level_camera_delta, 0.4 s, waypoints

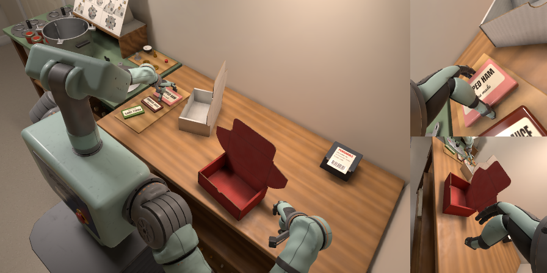R 245 813 397, 0 100 9, -5 -9 100, 43, tips 12 11 104, 18 67 106, 3 67 105. L -158 984 1143, -2 100 -1, -68 -2 -73, 81, tips 10 3 105, 20 -98 98, 3 -97 98. Base. Camera 1005, 3 75 67, 100 -4 0

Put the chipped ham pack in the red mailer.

R500500500500500500501t500500500m500500500 L500481500500500500493t499492501i500504502m500507502
